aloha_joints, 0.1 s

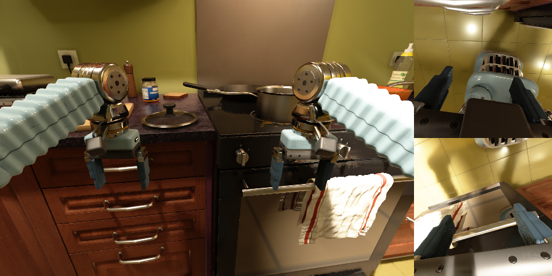R joints -18 10 7 68 -21 110 19, 424 -203 839, 0 0 -100, 0 100 0, 94. L joints -21 10 4 68 -20 109 19, 425 203 838, 0 0 -100, 0 -100 0, 94. Torso joints 161. Camera 65 1 1101, 92 1 -39, 1 -100 0
[-0.359, 0.168, 0.066, 1.194, -0.350, 1.908, 0.329, 1.00, -0.319, 0.170, 0.117, 1.189, -0.358, 1.915, 0.336, 1.00, 0.161]

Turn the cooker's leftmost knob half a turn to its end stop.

[-0.358, 0.168, 0.066, 1.195, -0.349, 1.908, 0.329, 1.00, -0.318, 0.170, 0.117, 1.190, -0.357, 1.914, 0.336, 1.00, 0.161]
